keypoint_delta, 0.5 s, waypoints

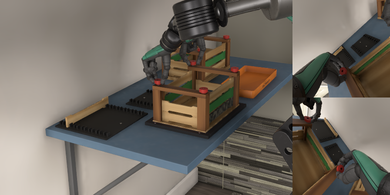R 160 510 1748, 2 100 -1, -99 2 13, 18, tips 15 31 124, 24 63 125, 6 65 125, -10 42 57, -22 42 51. L 25 508 1538, 0 100 0, 78 0 -63, 19, tips 15 -29 124, 25 -63 126, 7 -63 125, -10 -41 57, -22 -41 52. Base. Camera 667, -1 35 94, 100 3 0

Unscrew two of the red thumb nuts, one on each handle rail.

R500500502480501518516500484t501521493i499491497m500490496r500500500l500501499 L499500502494500522506501474t504476491i497513496m499511495r499499499l500500500 B500500500
